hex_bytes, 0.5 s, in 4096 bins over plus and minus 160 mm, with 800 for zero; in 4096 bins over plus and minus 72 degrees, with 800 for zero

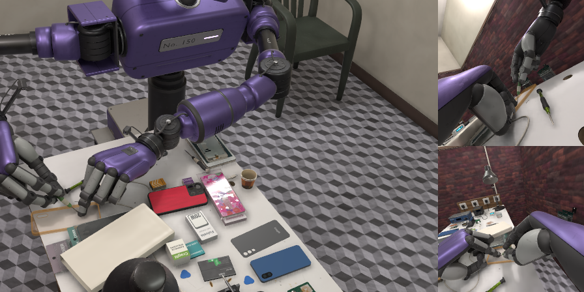R -368 1053 1032, 74 66 -10, -2 -14 -99, 0, tips 26 70 218, 41 91 219, 11 97 219, -18 76 98, -39 73 89. L -284 1108 1021, -42 71 -57, 42 71 57, 0, tips 37 -77 141, 30 -85 218, 11 -76 130, -17 -70 116, -38 -68 105. Camera 1126, 5 64 77, 100 -8 0

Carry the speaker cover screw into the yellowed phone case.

7E780B751800800800FFF8118038038008008007F780580E800800800800800800800800800800800800FFF8008008008078127FB800800800800800800800800800
